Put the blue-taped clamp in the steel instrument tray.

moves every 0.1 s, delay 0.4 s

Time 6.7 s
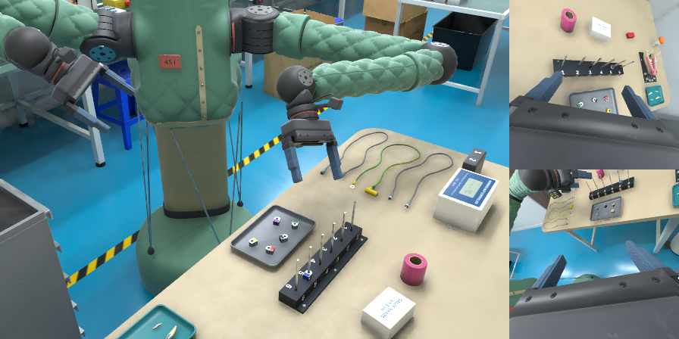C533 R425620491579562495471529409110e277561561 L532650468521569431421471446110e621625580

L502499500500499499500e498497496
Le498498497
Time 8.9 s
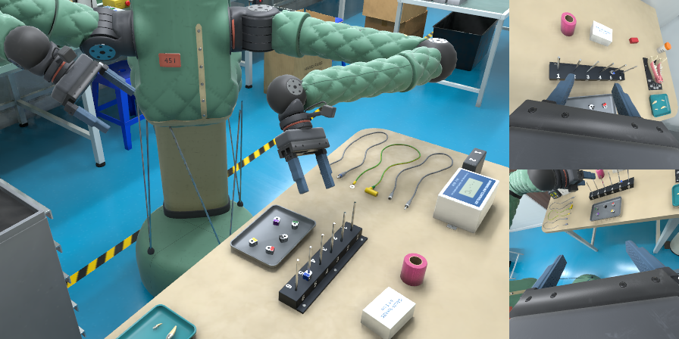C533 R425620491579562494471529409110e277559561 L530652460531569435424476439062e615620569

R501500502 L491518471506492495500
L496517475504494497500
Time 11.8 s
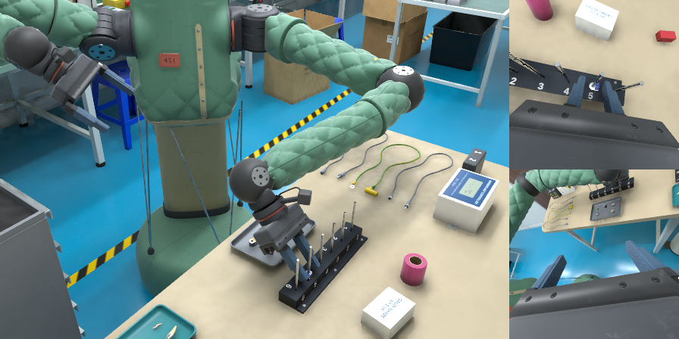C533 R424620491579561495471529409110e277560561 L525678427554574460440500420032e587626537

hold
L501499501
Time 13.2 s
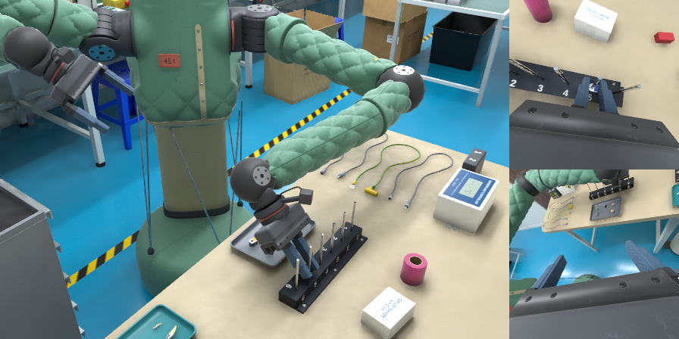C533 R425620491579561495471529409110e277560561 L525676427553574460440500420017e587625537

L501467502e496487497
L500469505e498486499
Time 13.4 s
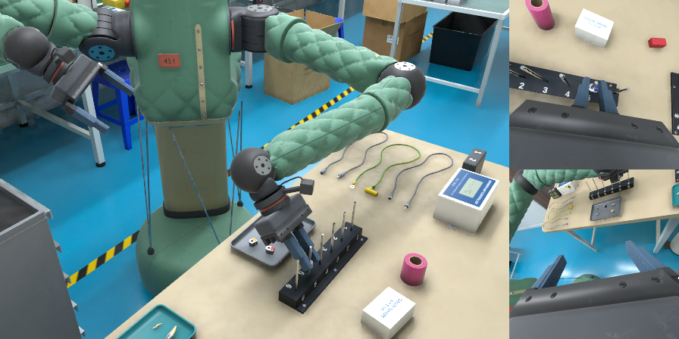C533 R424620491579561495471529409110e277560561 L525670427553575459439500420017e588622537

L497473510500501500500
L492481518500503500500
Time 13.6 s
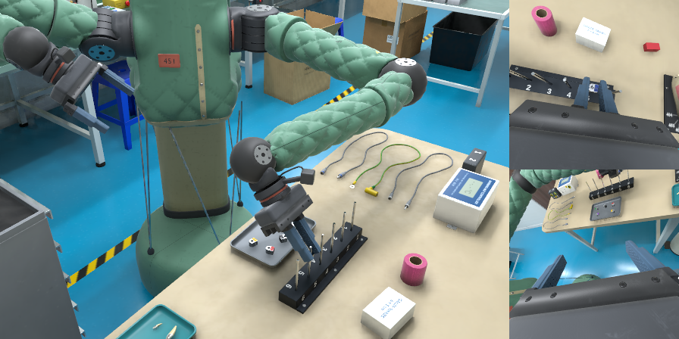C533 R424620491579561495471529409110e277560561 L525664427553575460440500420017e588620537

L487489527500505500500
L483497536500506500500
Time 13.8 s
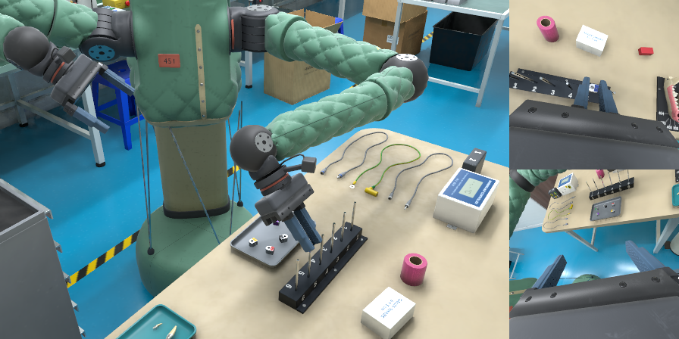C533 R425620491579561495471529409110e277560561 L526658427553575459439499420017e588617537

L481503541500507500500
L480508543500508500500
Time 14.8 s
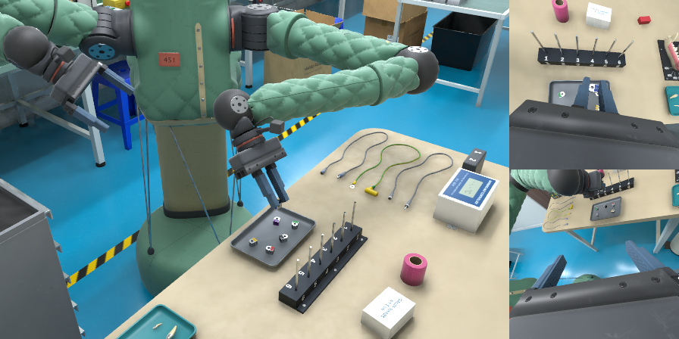C533 R424620491579561494471529409110e277559561 L510658458544574449424500435017e597617546

L500513503
L501506501
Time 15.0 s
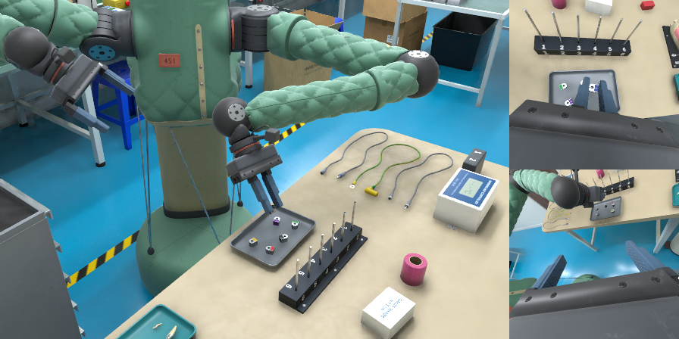C533 R424620491579561495471529409110e277560561 L508666462541574447422499438017e598621547

L501501501
hold
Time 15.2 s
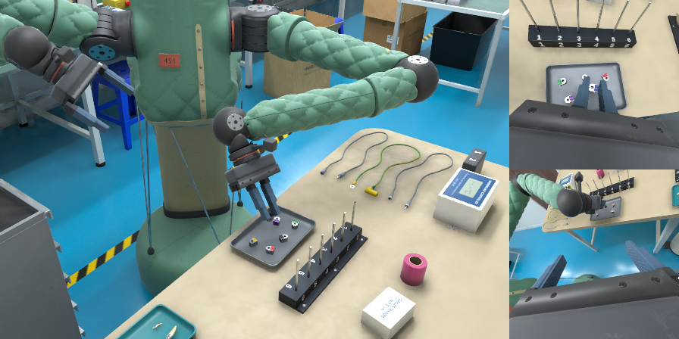C533 R425620491579561495471529409110e277560561 L507672464540574447420500440017e598623547

hold
L501506501
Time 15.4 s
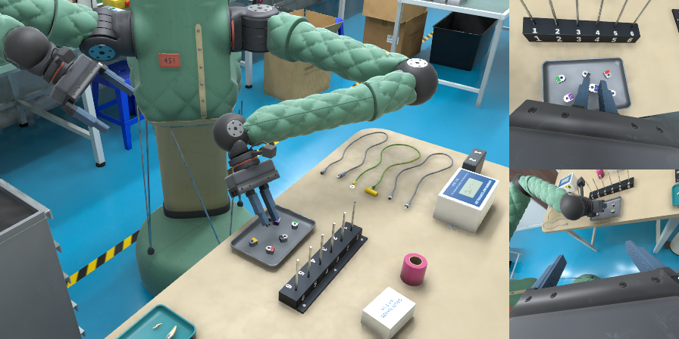C533 R425620491579561495471529409110e277560561 L506676464540574446420500440017e598625547

L500513502
L500515502
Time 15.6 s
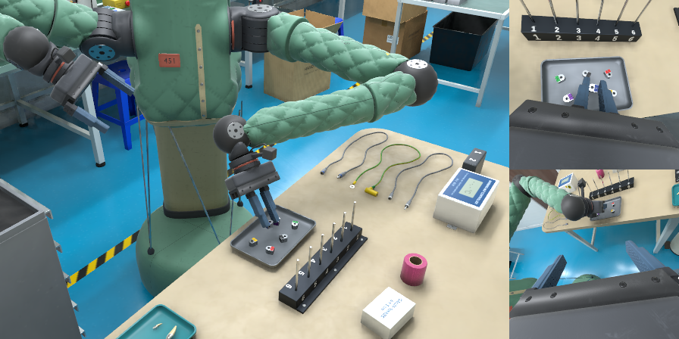C533 R424620491579561495471529409110e277560561 L506676464540574446420500440017e598626547

L500512501
L501508501
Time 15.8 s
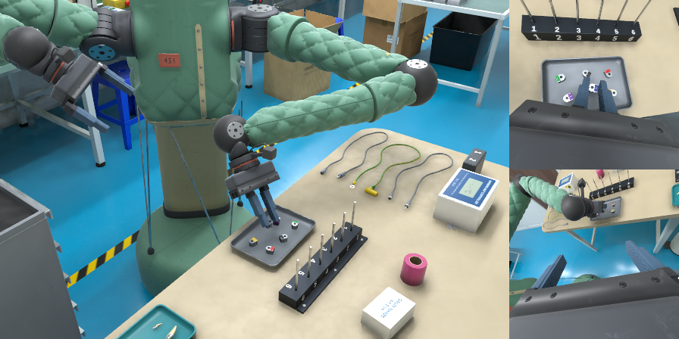C533 R424620491579561495471529409110e277560561 L506676464540574446420500440017e598626547

L501505501
hold
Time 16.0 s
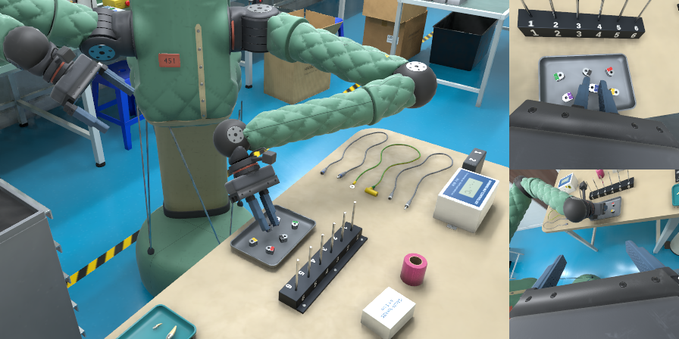C533 R424620491579561494471529409110e277560561 L506680464540574446420500440017e598627547

hold
hold
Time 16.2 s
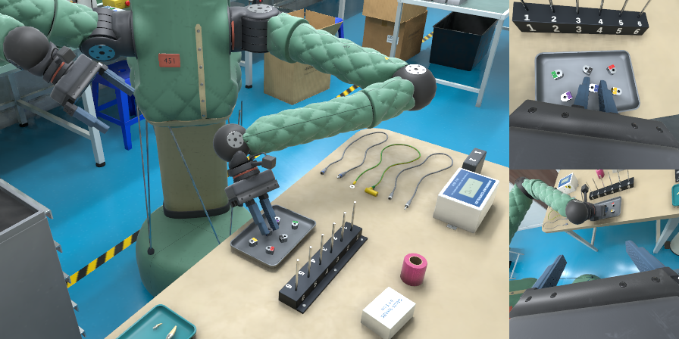C533 R425620491579561495471529409110e277560561 L506683464540574446420500440017e598629547

L500500501500500500510
hold
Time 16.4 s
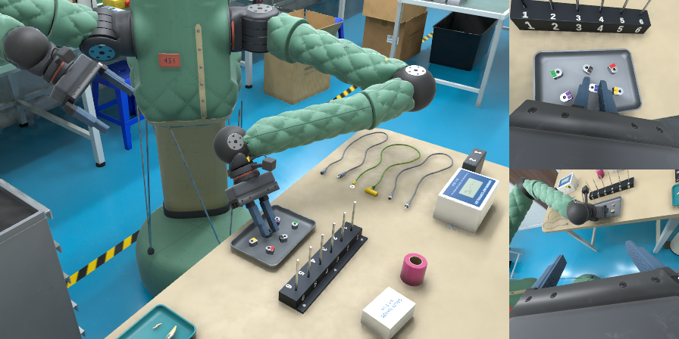C533 R424620491579561495471529409110e277560561 L506683464540574446420500440017e598629547

hold
L501499501
L501495502
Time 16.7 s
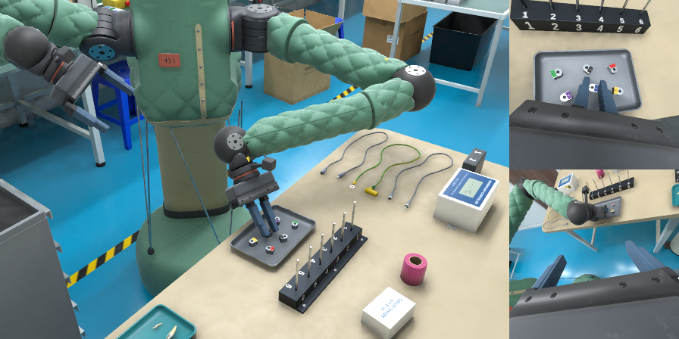C533 R424620491579561494471529409110e277560561 L506683464540574446420500440017e598629547

L501490502
L500482502e499491498
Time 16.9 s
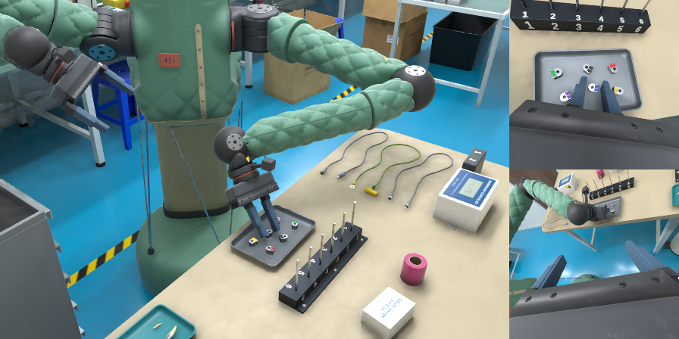C533 R425620491579561495471529409110e277560561 L506684464540574446420500440027e598630547

L498475503
L495469508500500500540
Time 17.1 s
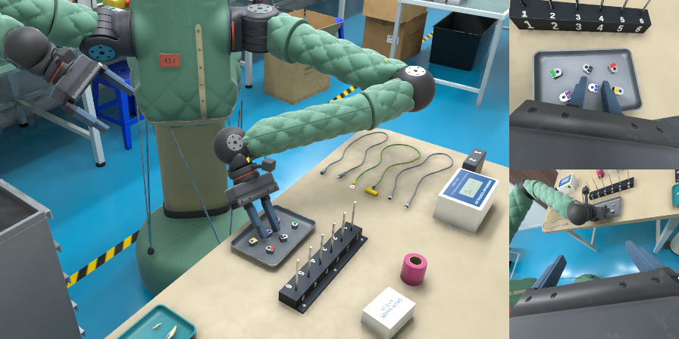C533 R424620491579561495471529409110e277560561 L506684464540574446420500440027e598630547

L491465514500500500540
L488465518500500500540
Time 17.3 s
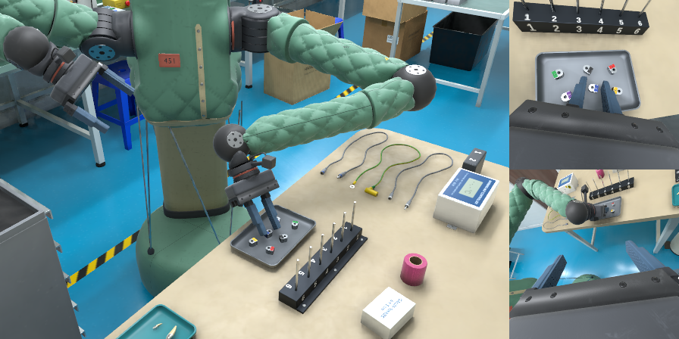C533 R425620491579561495471529409110e277560561 L506682464540574446420500440027e598629547

L487469520500500500537e494487493
L488475518e494487494
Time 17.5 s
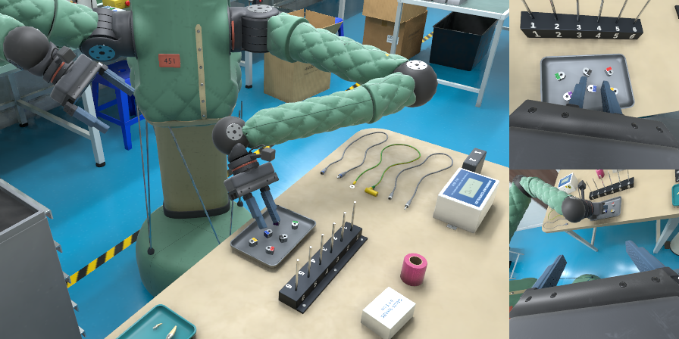C533 R424620491579561495471529409110e277560561 L506676465540574446420500440027e598626547

L490480514e494486494
L494488509e496488496
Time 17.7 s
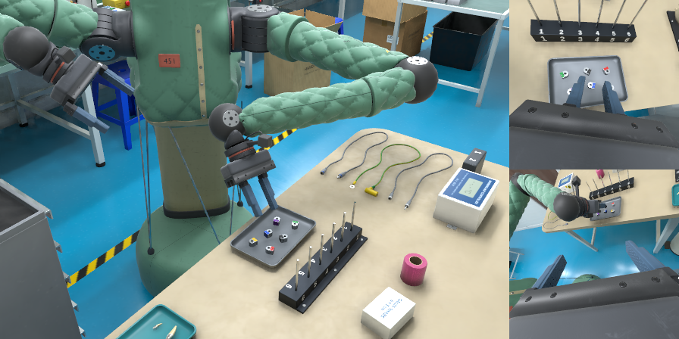C533 R424620491579561495471529409110e277560561 L503669468540574446420500440044e598623546

Le496492497
L501498502
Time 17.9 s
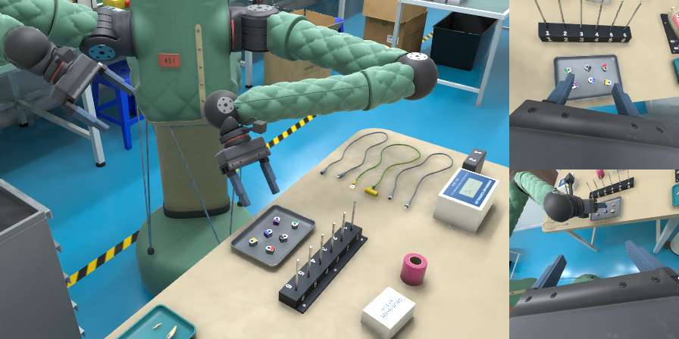C533 R424620491579561495471529409110e277560561 L501663472540574446420500440070e597621546

hold
hold
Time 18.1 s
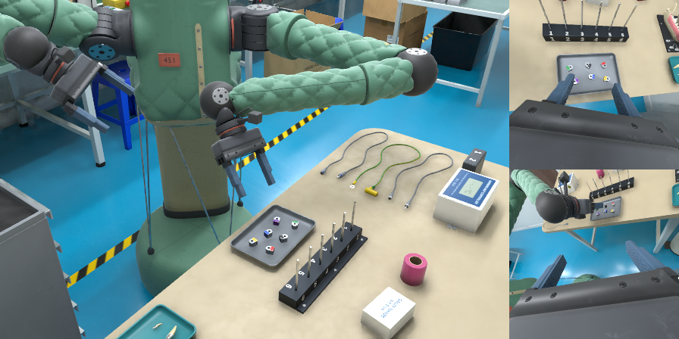C533 R424620491579561495471529409110e277560561 L498660474540574446420500440070e596617545

hold
hold
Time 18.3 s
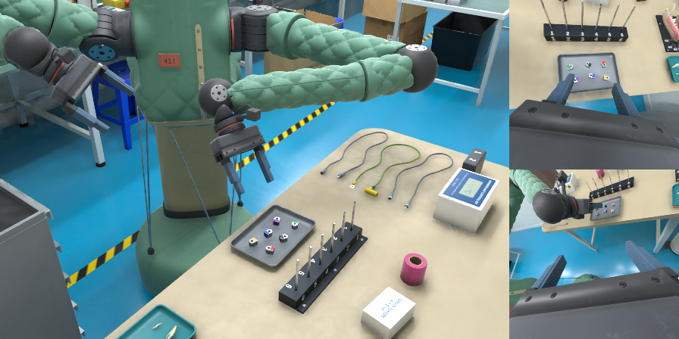C533 R424620491579561495471529409110e277560561 L498659475540574446420500440070e596615544

hold
hold
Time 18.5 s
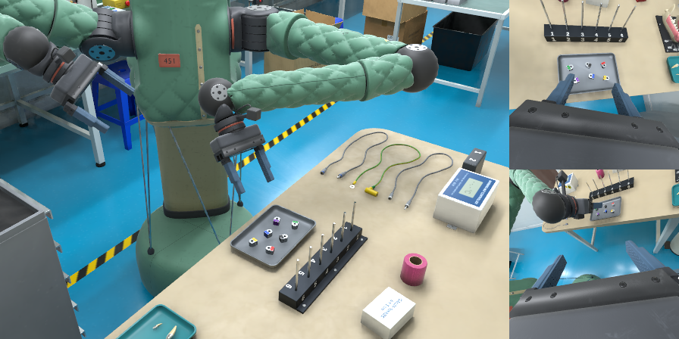C533 R425620491579561495471529409110e277560561 L498659475540574446420500440070e596615544

hold
hold
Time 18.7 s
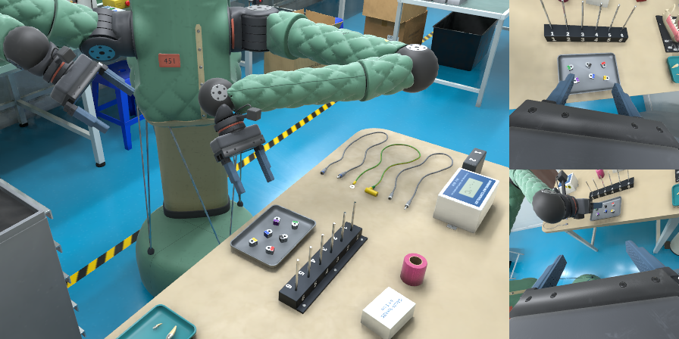C533 R425620491579561495471529409110e277560561 L498659475540574446420500440070e596615544

hold
hold
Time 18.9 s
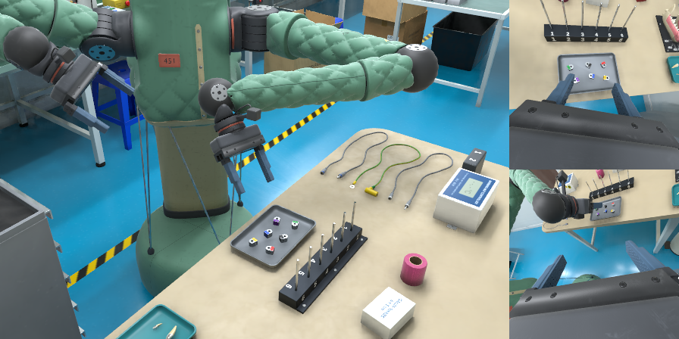C533 R424620491579561495471529409110e277560561 L498659475540574446420500440070e596615544

hold
hold
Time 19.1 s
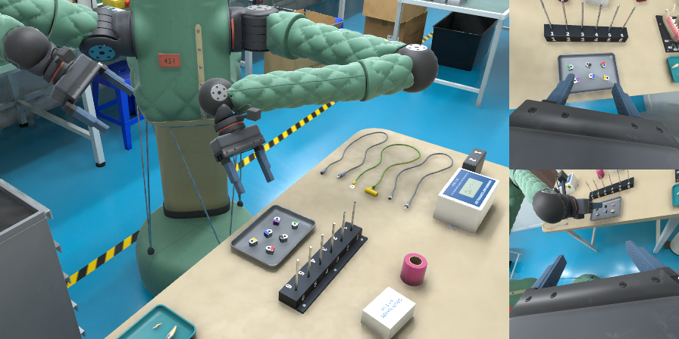C533 R424620491579561495471529409110e277560561 L498659475540574446420500440070e596615544

done
